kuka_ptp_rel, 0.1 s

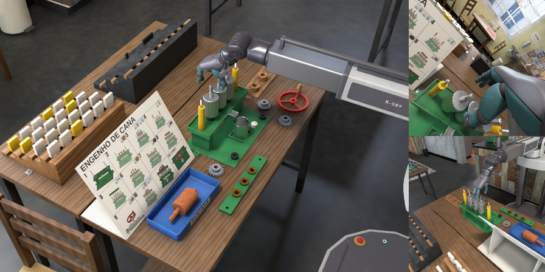R joints -4 94 208 -11 -58 6, 843 37 268, -1 -13 -99, 100 -3 -1, 73, tips 15 5 122, 24 94 122, 6 91 123, -9 30 74, -17 31 64. Torso joints 707. Base. Camera 215 1208 1324, 35 -62 -70, -87 -49 0

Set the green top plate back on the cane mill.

PTP_REL {A1 -0.03, A2 0.19, A3 -0.2, A4 0.00, A5 -0.19, A6 0.00}
GRIP(72.4)
SET_little({little_x 0.7, little_y 0.1, little_z 1.7})
